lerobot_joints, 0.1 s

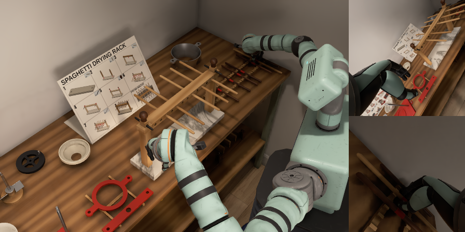R joints 57 79 -77 54 86 -83 133, 437 -718 24, -2 -10 -99, -27 -96 10, 15, tips 13 26 105, 18 54 106, 4 54 106. L joints 79 104 -39 109 140 -89 31, 440 330 386, 0 0 -100, -87 50 0, 35, tips 12 -16 105, 18 -63 105, 4 -63 105. Torso joints 223. Base. Camera 115 905 1250, 30 -63 -72, -90 -44 1
{"right_j1.pos": 56.8, "right_j2.pos": 79.0, "right_j3.pos": -77.2, "right_j4.pos": 53.8, "right_j5.pos": 85.5, "right_j6.pos": -82.8, "right_j7.pos": 132.6, "right_grip.pos": 19, "right_thumb_x.pos": 12.9, "right_thumb_y.pos": 25.5, "right_thumb_z.pos": 104.7, "right_index_x.pos": 18.0, "right_index_y.pos": 53.5, "right_index_z.pos": 105.6, "right_middle_x.pos": 3.6, "right_middle_y.pos": 53.7, "right_middle_z.pos": 105.8, "left_j1.pos": 79.2, "left_j2.pos": 103.7, "left_j3.pos": -38.7, "left_j4.pos": 109.1, "left_j5.pos": 140.1, "left_j6.pos": -89.3, "left_j7.pos": 31.1, "left_grip.pos": 43, "left_thumb_x.pos": 12.2, "left_thumb_y.pos": -15.6, "left_thumb_z.pos": 104.7, "left_index_x.pos": 17.8, "left_index_y.pos": -62.7, "left_index_z.pos": 105.3, "left_middle_x.pos": 3.5, "left_middle_y.pos": -62.9, "left_middle_z.pos": 105.2, "t1.pos": 223.2, "forward.pos": 0.0, "left.pos": 0.0, "turn_left.pos": 0.0}

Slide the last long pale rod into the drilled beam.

{"right_j1.pos": 56.8, "right_j2.pos": 79.0, "right_j3.pos": -77.2, "right_j4.pos": 53.8, "right_j5.pos": 85.5, "right_j6.pos": -82.8, "right_j7.pos": 132.6, "right_grip.pos": 9, "right_thumb_x.pos": 12.9, "right_thumb_y.pos": 31.5, "right_thumb_z.pos": 104.7, "right_index_x.pos": 18.7, "right_index_y.pos": 51.1, "right_index_z.pos": 105.6, "right_middle_x.pos": 3.6, "right_middle_y.pos": 51.4, "right_middle_z.pos": 105.7, "left_j1.pos": 79.2, "left_j2.pos": 103.7, "left_j3.pos": -38.7, "left_j4.pos": 109.1, "left_j5.pos": 140.1, "left_j6.pos": -89.3, "left_j7.pos": 31.0, "left_grip.pos": 43, "left_thumb_x.pos": 12.4, "left_thumb_y.pos": -14.8, "left_thumb_z.pos": 104.4, "left_index_x.pos": 18.3, "left_index_y.pos": -63.4, "left_index_z.pos": 105.7, "left_middle_x.pos": 2.9, "left_middle_y.pos": -63.0, "left_middle_z.pos": 105.8, "t1.pos": 223.2, "forward.pos": 0.0, "left.pos": -0.1, "turn_left.pos": 0.0}
